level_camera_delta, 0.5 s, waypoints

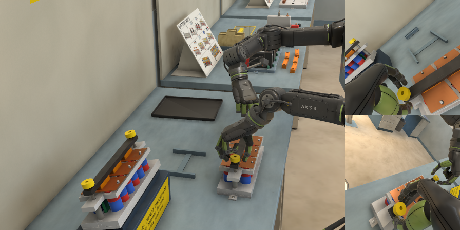R 234 693 1508, 0 100 0, 23 0 -97, 36, tips 15 22 124, 24 72 125, 6 73 125, -10 40 66, -21 39 59. L 158 695 1250, 1 100 0, 96 -1 -29, 36, tips 15 -21 124, 24 -72 125, 6 -72 125, -10 -40 66, -21 -39 59. Base. Camera 822, -2 40 91, 100 4 0

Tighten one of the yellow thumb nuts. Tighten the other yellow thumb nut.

R499501499500409500484t500508499i500497500m500496499r500500500l500500499 L498499499500408500485t501493499i499504500m500503500r500500500l500500500 B500500500
